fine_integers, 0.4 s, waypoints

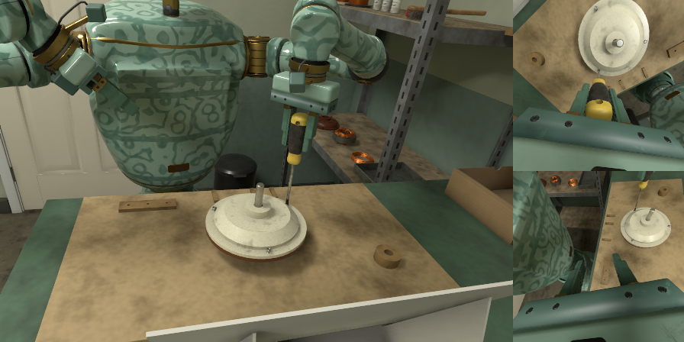R 350 -139 254, -11 69 -71, 99 15 0, 50. L 492 150 208, 0 0 -100, -84 -55 0, 33. Base. Camera 997 -196 471, -77 41 -48, 42 90 9
35044,-13946,25398,-16072,-18775,-6552,5046,49193,14968,20814,-27617,14920,58,3289,0,0,0

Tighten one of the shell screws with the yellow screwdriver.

35063,-13949,25391,-16068,-18776,-6554,5046,49153,14987,21401,-28327,13526,64,2313,1,1,-2
